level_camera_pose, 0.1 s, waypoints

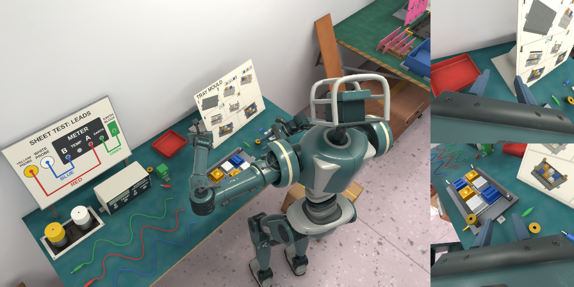R 292 1268 1053, -76 63 -15, -20 -1 98, 41. L -21 1223 1075, -7 57 82, 99 -2 10, 53. Base. Camera 1362, 3 77 64, 100 -4 0
R573817513424563485480499598041 L495806519493557582599498510053 B500500500

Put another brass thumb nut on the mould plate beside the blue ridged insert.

R574818517423563492489499599041 B499500500
